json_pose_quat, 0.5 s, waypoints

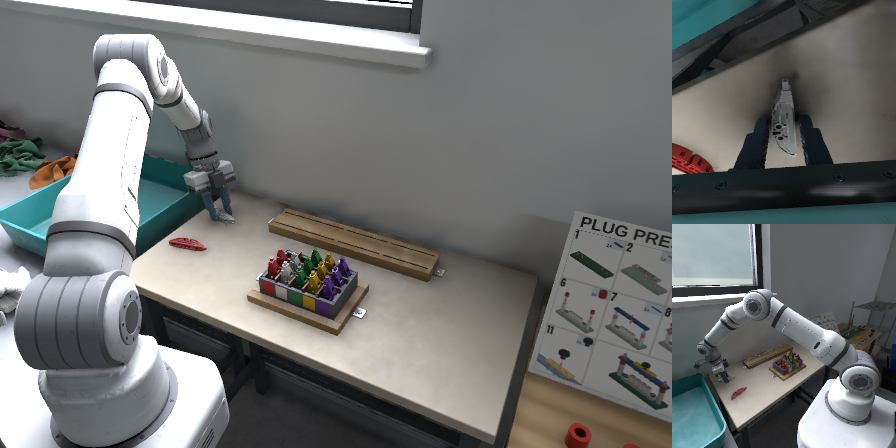R 644 173 16, -11 -22 -97, 88 -48 1, 31. Base. Camera -243 -420 688, 78 25 -57, 31 -95 0
{"arm": {"position": [0.644, 0.173, 0.016], "rotation": [0.067, 0.853, 0.507, -0.107], "gripper": 0.031}, "base": [0.000, 0.000, 0.000]}

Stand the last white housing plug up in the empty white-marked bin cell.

{"arm": {"position": [0.643, 0.171, 0.021], "rotation": [0.066, 0.853, 0.507, -0.105], "gripper": 0.018}}
